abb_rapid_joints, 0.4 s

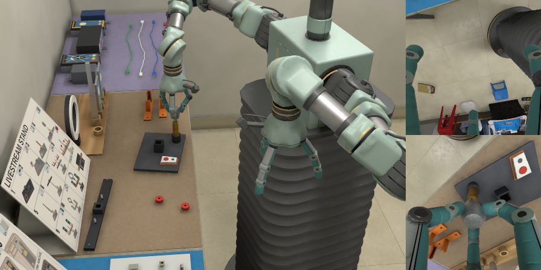R joints 111 67 -127 133 -121 85 -145, 344 -321 944, 0 0 -100, 100 7 0, 28, tips 0 -22 145, 18 11 145, -20 12 145. L joints 120 72 -82 126 -119 149 -89, 304 349 1189, 0 0 -100, 0 -100 0, 142, tips 0 82 147, 71 -41 147, -71 -41 147. Torso joints 405. Base. Camera 783 1168 1959, -28 -76 -59, -94 35 -1
T_ROB_R: MoveAbsJ [111.1,67.5,-126.9,132.9,-120.6,85.3,-145.2], vmax, fine, tool0;
T_ROB_R: g_MoveTo 28.2;
T_ROB_R: Set_thumb [0.0,-21.9,144.7];
T_ROB_R: Set_index [18.3,11.3,144.6];
T_ROB_R: Set_middle [-19.7,11.8,144.8];
T_ROB_L: MoveAbsJ [120.4,72.4,-81.9,126.4,-119.3,148.7,-89.4], vmax, fine, tool0;
T_ROB_L: g_MoveTo 142.1;
T_ROB_L: Set_thumb [0.0,82.0,146.6];
T_ROB_L: Set_index [71.1,-41.0,146.5];
T_ROB_L: Set_middle [-71.1,-41.0,146.5];
Set_torso [404.7];
Set_base [0.0,0.0,0.0];

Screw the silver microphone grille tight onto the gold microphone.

T_ROB_R: MoveAbsJ [110.8,67.5,-127.0,132.6,-120.8,85.0,-145.4], vmax, fine, tool0;
T_ROB_R: g_MoveTo 13.4;
T_ROB_R: Set_thumb [0.0,4.8,129.9];
T_ROB_R: Set_index [-13.8,-9.7,118.6];
T_ROB_R: Set_middle [15.0,-7.5,118.9];
Set_base [0.1,0.1,0.0];
